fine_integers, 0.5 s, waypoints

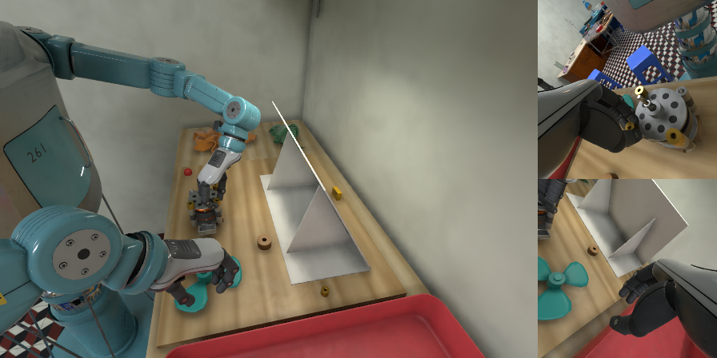R 429 -307 167, 0 0 -100, 92 39 0, 32, tips 15 23 124, 24 70 125, 6 70 126. L 453 -30 111, 0 1 -100, 71 71 1, 8, tips 17 -35 124, 24 -56 125, 6 -59 124. Base. Camera 482 -544 547, 16 79 -60, 98 -20 1
42882,-30726,16656,17328,26148,10,3162,1505,2336,12448,2391,6987,12521,615,7008,12552,45266,-2972,11101,11987,29035,96,842,1674,-3452,12363,2386,-5638,12467,625,-5949,12438,0,0,0

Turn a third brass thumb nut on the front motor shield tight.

42899,-30780,16624,17330,26156,29,3166,1472,2375,12424,2368,6965,12515,613,7001,12556,45218,-3298,11223,15622,27266,-18,0,1235,-4415,12019,2267,-5296,12334,603,-5517,12239,2,-12,-2
